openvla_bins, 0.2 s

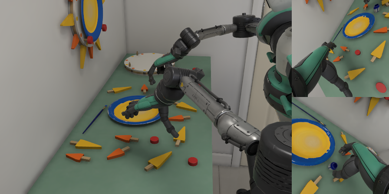R 67 -59 1251, 2 89 46, -92 -17 35, 65, tips 15 8 124, 24 89 125, 6 86 126, -10 40 66, -21 39 59. L 23 90 888, 3 88 47, 71 31 -64, 96, tips 15 36 106, 21 -130 107, 4 -130 108, -13 -131 105, -31 -125 83. Base. Camera 603, -3 -89 -46

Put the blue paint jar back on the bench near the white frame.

133 128 131 128 128 128 154 128 129 128 128 128 128 128 128 128 128 128 128 128 128 128 128 128 128 128 128 128 255 128 128 128 128 128 128 128 128 128 128 128 128 128 128 128 128 128 128
